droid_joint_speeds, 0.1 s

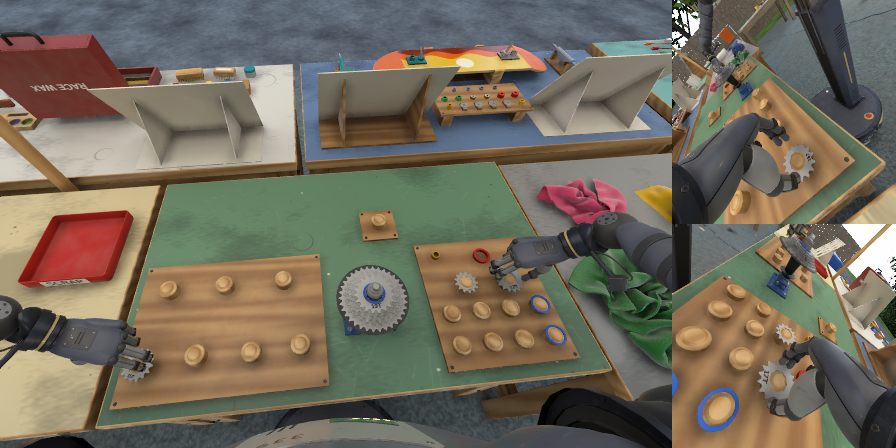R joints 25 66 -52 64 123 -66 -109, 408 -461 39, 1 3 -100, 15 99 3, 54, tips 15 13 124, 23 80 125, 6 83 125, -10 40 64, -22 39 58. L joints -27 65 1 97 -77 74 73, 276 403 68, 0 -4 -100, 16 99 -4, 51, tips 15 -14 124, 24 -80 126, 7 -80 125, -9 -40 66, -21 -39 59. Torso joints 849. Base. Head -5 55. Camera 122 -5 720, 57 -5 -82, -8 -100 0

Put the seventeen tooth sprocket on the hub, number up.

[0.00, -0.01, 0.00, -0.03, 0.00, -0.02, -0.02, 0.63, -0.004, 0.011, 0.003, 0.000, 0.000, 0.000, 0.000, -0.016, -0.003, 0.000, 0.000, -0.018, 0.000, 0.000, 0.000, 0.00, 0.00, 0.00, 0.02, -0.01, -0.01, 0.02, 0.47, 0.000, 0.000, 0.000, 0.000, 0.000, 0.000, 0.000, 0.000, 0.000, 0.000, 0.000, 0.000, 0.000, 0.000, 0.000, 0.000, 0.000, 0.000, 0.00, 0.00, 0.00]
